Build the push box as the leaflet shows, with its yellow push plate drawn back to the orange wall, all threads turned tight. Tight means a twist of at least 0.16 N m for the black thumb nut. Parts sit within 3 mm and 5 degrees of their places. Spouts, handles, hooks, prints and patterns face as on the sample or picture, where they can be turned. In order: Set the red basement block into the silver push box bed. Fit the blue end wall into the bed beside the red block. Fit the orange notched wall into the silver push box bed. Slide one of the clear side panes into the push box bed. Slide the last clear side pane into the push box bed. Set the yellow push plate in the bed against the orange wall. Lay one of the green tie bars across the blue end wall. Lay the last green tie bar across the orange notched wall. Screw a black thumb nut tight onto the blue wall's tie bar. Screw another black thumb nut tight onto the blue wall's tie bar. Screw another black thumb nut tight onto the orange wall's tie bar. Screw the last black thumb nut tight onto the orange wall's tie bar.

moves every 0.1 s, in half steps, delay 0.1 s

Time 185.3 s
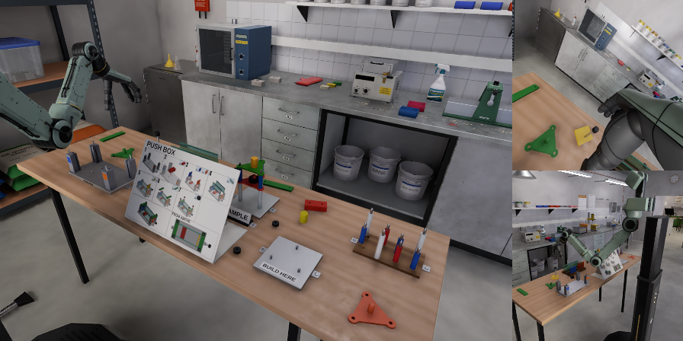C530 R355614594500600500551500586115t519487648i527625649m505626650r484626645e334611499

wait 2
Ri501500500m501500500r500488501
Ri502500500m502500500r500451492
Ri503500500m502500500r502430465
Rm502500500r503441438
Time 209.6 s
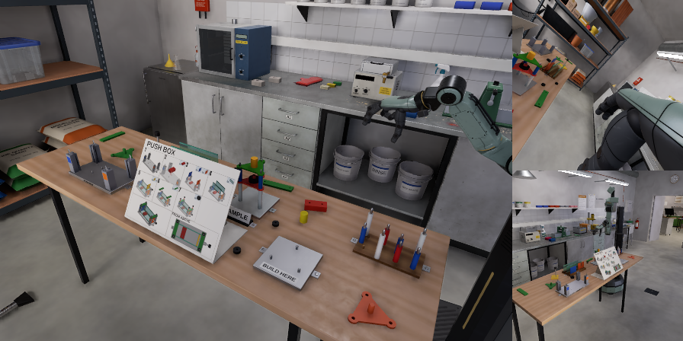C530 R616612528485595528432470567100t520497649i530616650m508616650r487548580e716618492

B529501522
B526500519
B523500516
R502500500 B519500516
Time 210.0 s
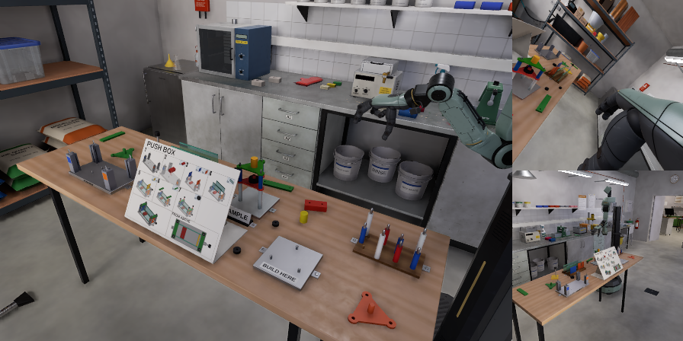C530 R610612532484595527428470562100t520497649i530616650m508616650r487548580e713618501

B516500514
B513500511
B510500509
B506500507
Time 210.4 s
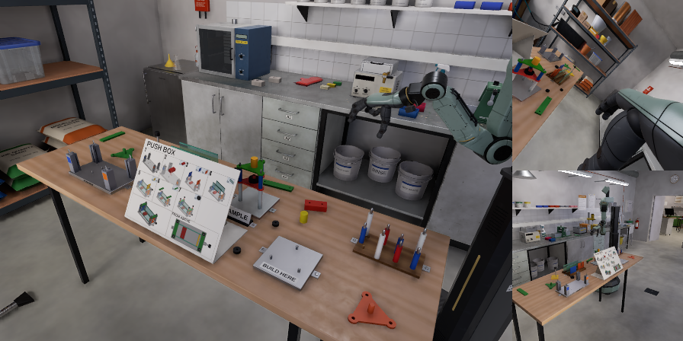C530 R607612535482595526425470559100t520497649i530616650m508616650r487548580e711618509

hold
hold
B500500500
hold
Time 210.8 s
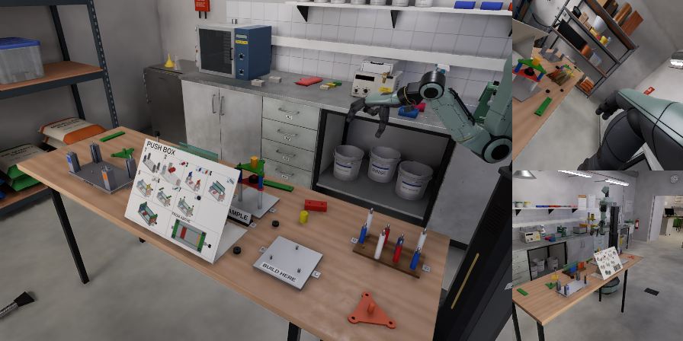C530 R606612535482595526425470558100t520497649i530616650m508616650r487548580e710618509

hold
hold
hold
hold
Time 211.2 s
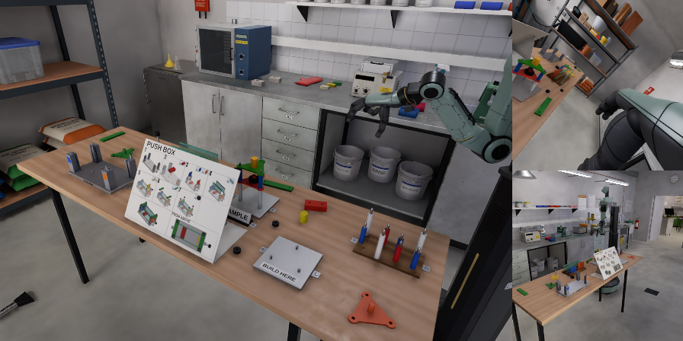C530 R606612536482595526425470558100t520497649i530616650m508616650r487548580e710618509

hold
R488512492498496498500
R476526484496492496500
R462540474496488492500
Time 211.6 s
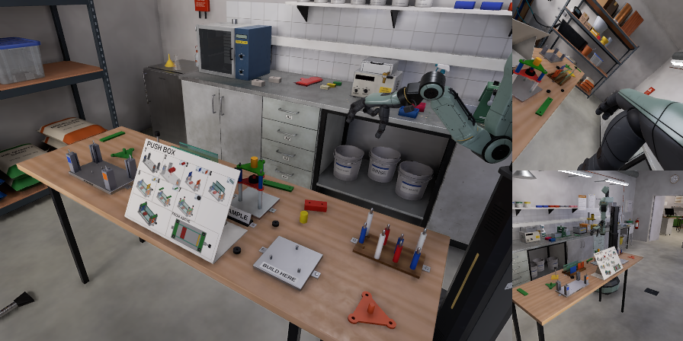C530 R605614534483595525423471557100t520497649i530616650m508616650r487548580e709618509

R448552466494484490500
R442560460492480490500
R440564458492480490500
R440564458492480492500
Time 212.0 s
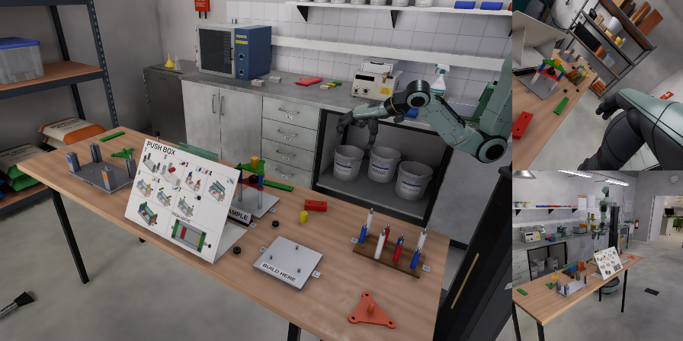C530 R593626526488598518414480548100t520497649i530616650m508616650r487548580e702618509

R438564458490478492500
R438566458490478492500
R438564458490480492500
R440564458490480492500
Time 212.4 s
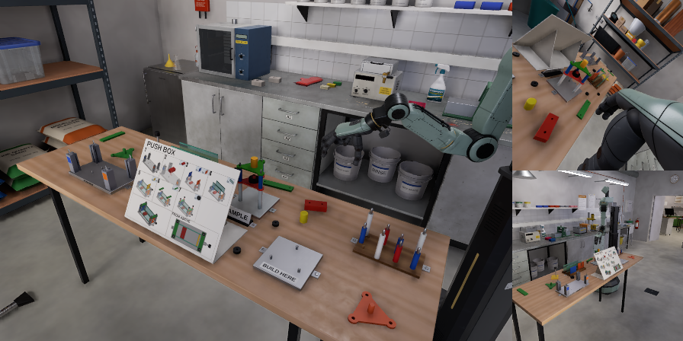C530 R581639518492599511407489536100t520497649i530616650m508616650r487548580e695617509

R442564460490480494500
R446564464490480494500
R452564468492482496500
R462564476494488498500
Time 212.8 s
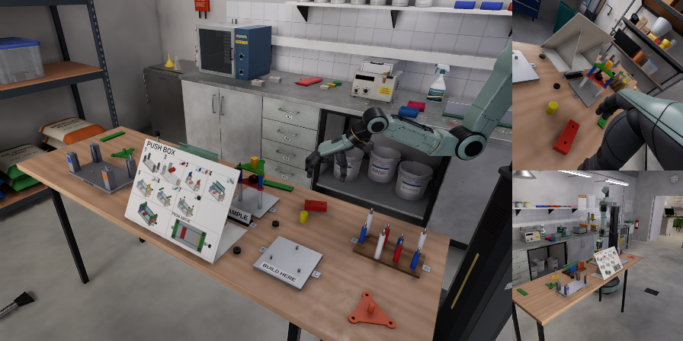C530 R567655508499600503402498521100t520497649i530616650m508616650r487548580e682614508

R474562482494492498500
R486552490
R498538498
R502518500
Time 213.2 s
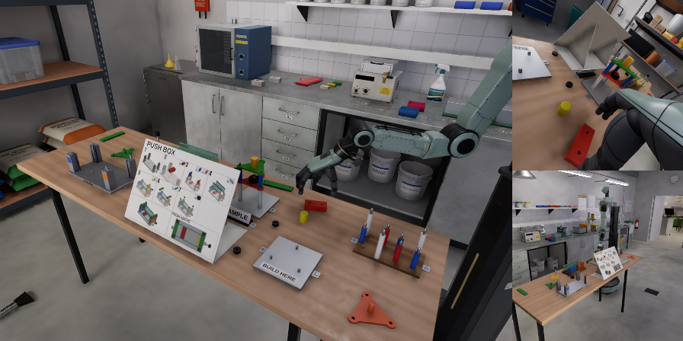C530 R562668504501600500401501516100t520497649i530616650m508616650r487548580e679613508

hold
R500500500
hold
R500500500500498500500
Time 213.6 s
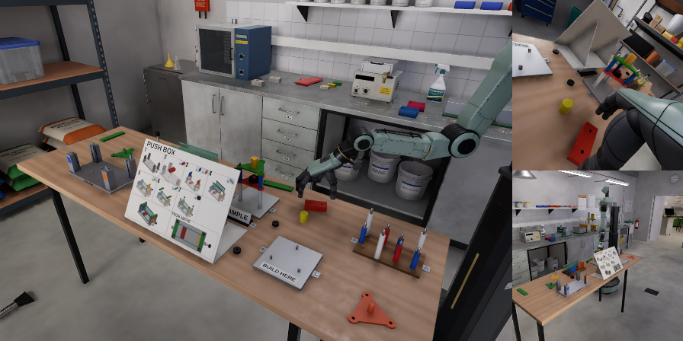C530 R563669504500600500401500516100t519497649i530616650m508616650r487548580e679613508

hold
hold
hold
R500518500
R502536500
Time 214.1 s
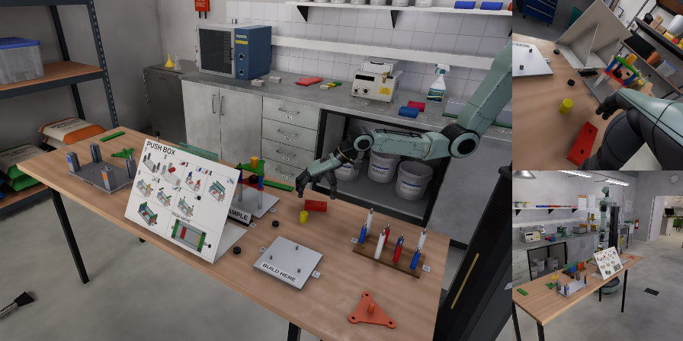C530 R563669504500600500401500515100t519497649i530616650m508616650r487548580e679613508

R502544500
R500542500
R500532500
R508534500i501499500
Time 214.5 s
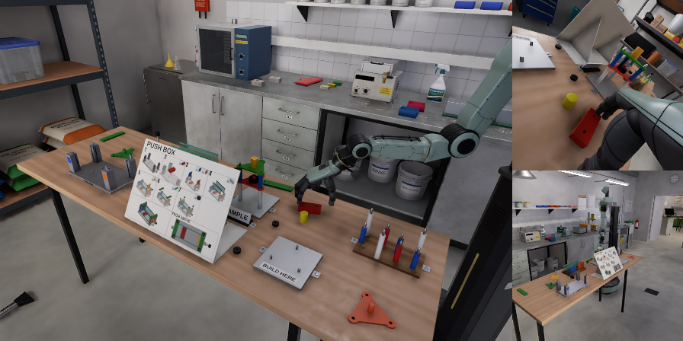C530 R562676504499600500401499515100t519497649i530617650m508616650r487548580e679613508

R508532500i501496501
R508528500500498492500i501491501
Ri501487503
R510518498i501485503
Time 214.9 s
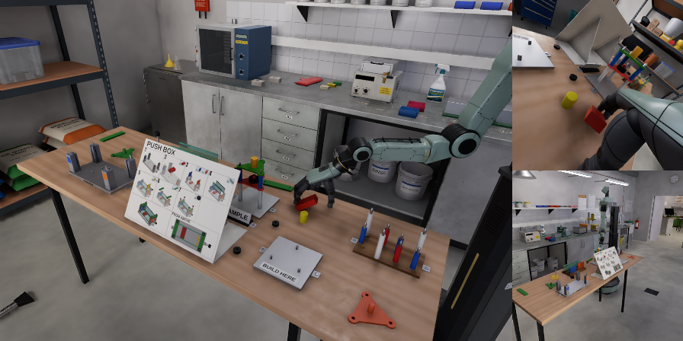C530 R562678504496600500401496515105t520497649i530626647m508616650r487548580e680613508

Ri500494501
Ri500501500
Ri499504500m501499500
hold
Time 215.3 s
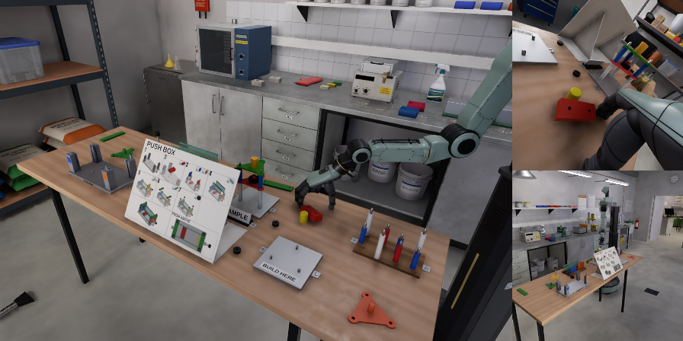C530 R563681504500600500401500514099t519497649i531612650m508616650r487548580e679613508

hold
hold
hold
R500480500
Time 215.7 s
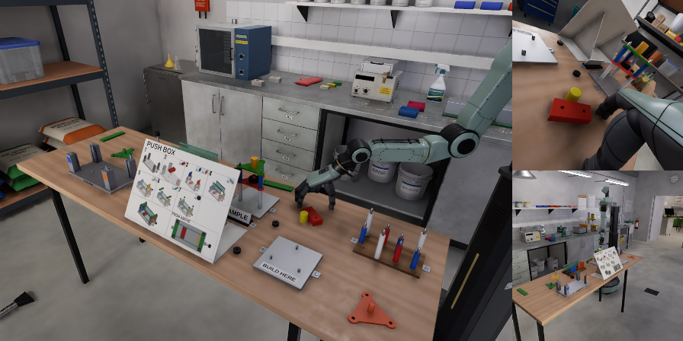C530 R563681504500600500401500514100t519497649i530615650m509616650r487548580e679613508

R500460500500502500500
R498454494500512500500
R498458486500524498500
R496474482500530498500
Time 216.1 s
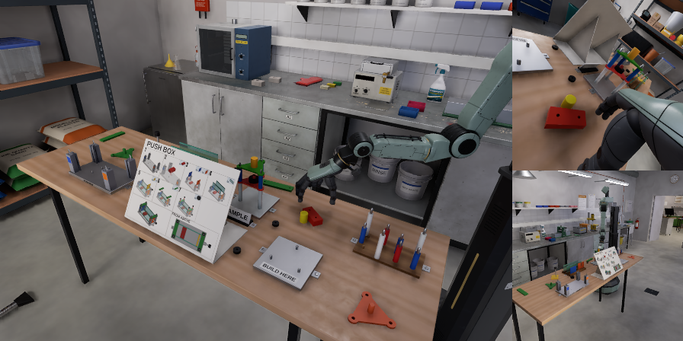C530 R563672503500600500403500524100t519497649i530615650m509615650r487548580e679613507

R494492480500534498500
R492498480500536500500
R492496480502536500500
R494498480502536500500
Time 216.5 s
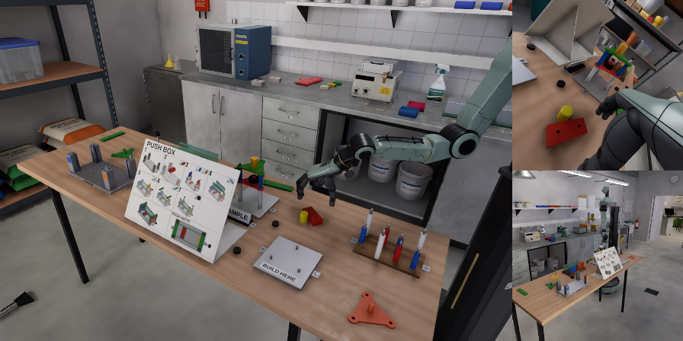C530 R561670498501600500413501549100t519497649i530615650m509615650r487548580e674611503

R492498480500536500500
R494500480500534500500
R492500480500534500500
R492500480500536498500
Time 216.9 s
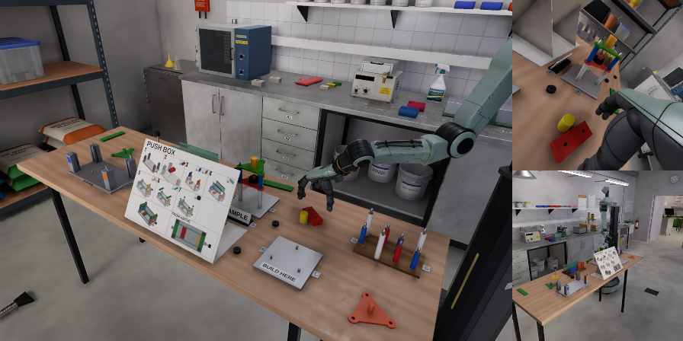C530 R560670494500600500430500571100t519497649i530615650m509615650r487548580e667608498

R494500480500536498500
R494502482500534500500
R494504482500534500500
R494510484502530500500
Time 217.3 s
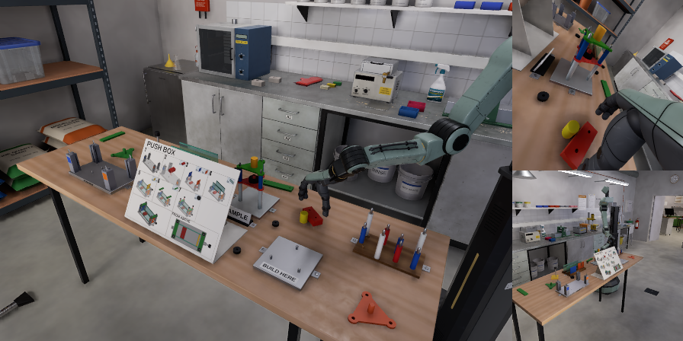C530 R558671490500600500452500588100t519497649i530615650m509615650r487548580e658601492

R494520486502524500500
R496532492500516500500
R500538496
R502534500
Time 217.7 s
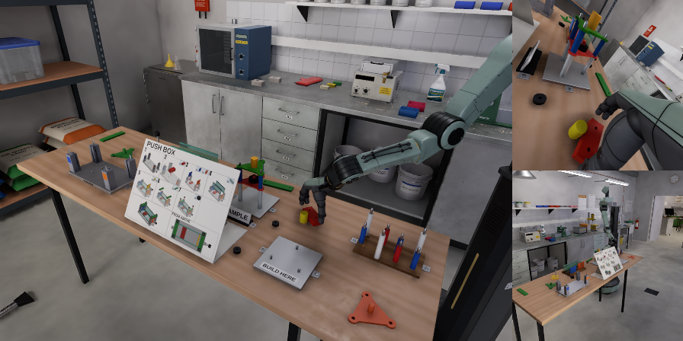C530 R557678488500600500463500593100t519497649i530615650m509615650r487548580e651596488

R500522500
R500510500
hold
hold
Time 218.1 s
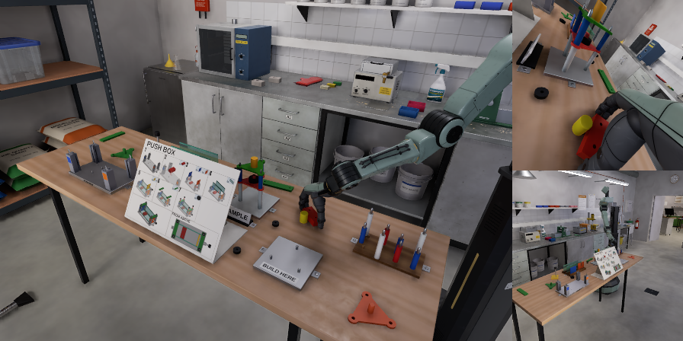C530 R557680488500600500463500593100t519497649i530615650m509615650r487548580e649595488

Rt500503500m499498500
Rt500506500i500496499m499495500
Rt500509500i500493500m500491500
Rt500510500i500491500m500490500
Rt500505500i501495500m500495500
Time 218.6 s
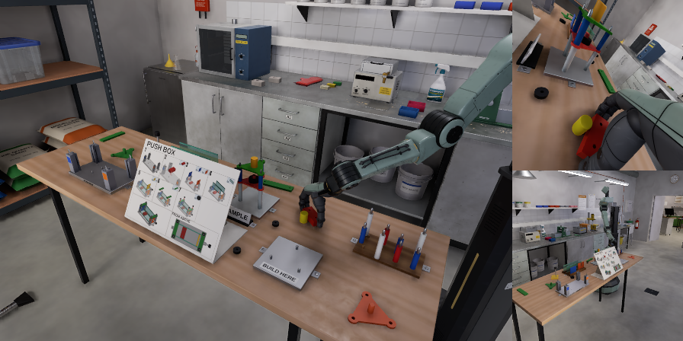C530 R557681488500600500463500593083t520505649i530608650m508607650r487548580e649595488

Rt500501500i500496500m500499500
Rt500501500i500501500
Rt500509500i500498500m500496500r500500498
Rt500517500i500494500m500492499r500500496
Rt501521499i500491500m500490499
Ri499491500r500500496
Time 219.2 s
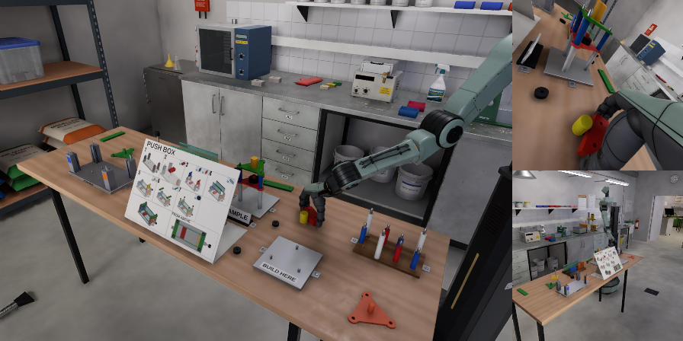C530 R557681488500600500463500593079t520508649i531606650m508606650r487548577e649595488

Rt501520499i499490500m500488499r500500497
Rr500500497
Rr500501497
hold
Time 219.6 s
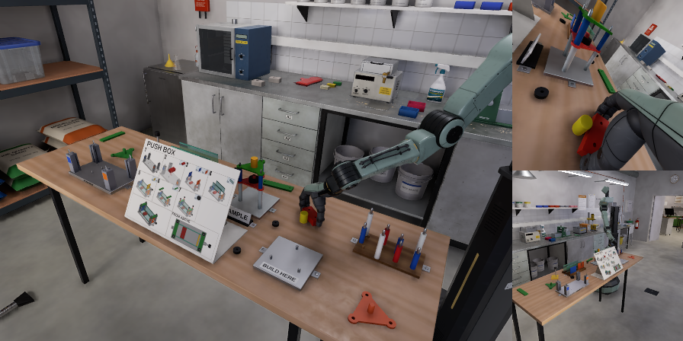C530 R557681488500600500463500593078t520508649i531606650m508605650r487548573e649595488

R500498500r500501497
R500488500
R500472502r500501497
R504450510500498500500
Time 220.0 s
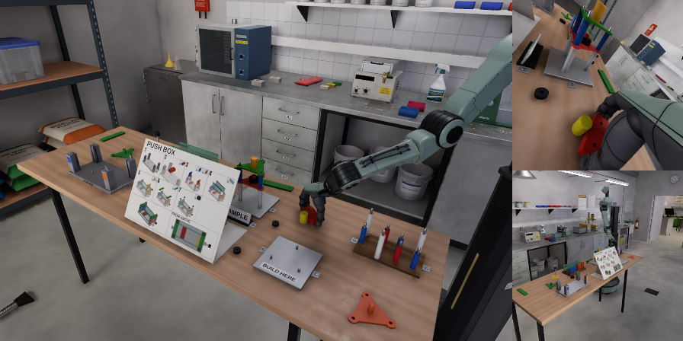C530 R557679488500600500463500593078t520508649i530606650m508605650r486550570e651596488

R506432520
R512434540500494500500r500501499
R516440556500490500500
R520444570500488498500
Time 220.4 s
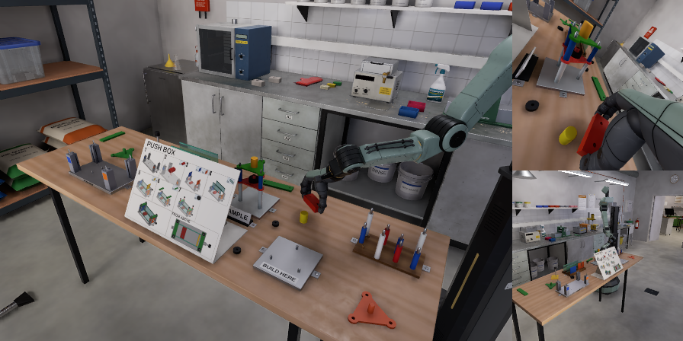C530 R559665494500600500459500591078t520508649i530606650m508605650r486551568e659603494

R522444580500488498500
R524446584500486500500
R526444586502486500500
R526444588502486500500
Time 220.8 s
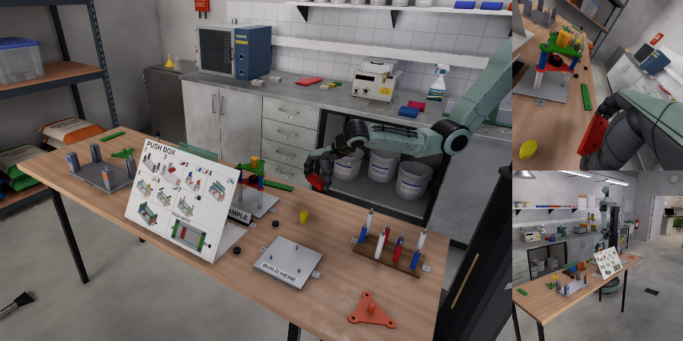C530 R564653512500600499450501587078t520508649i530606650m508605650r486551568e668609503

R524446588500486500500
R524446586500486500500
R526444586502486500500
R524446584502488500500
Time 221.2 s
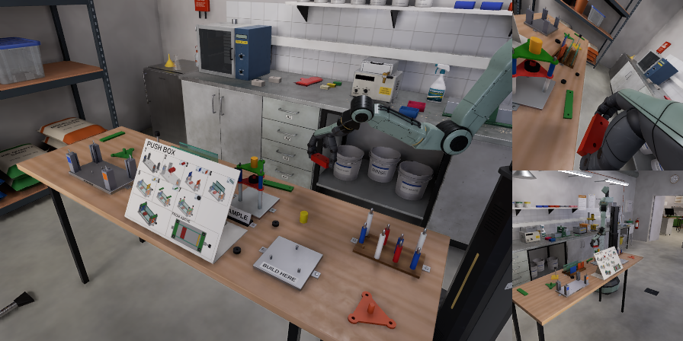C530 R569642529500600499442501581078t520508649i531606650m508605650r486551568e672611509

R524450580502488500500
R520458566500490500500
R514470546500492498500
R506482526
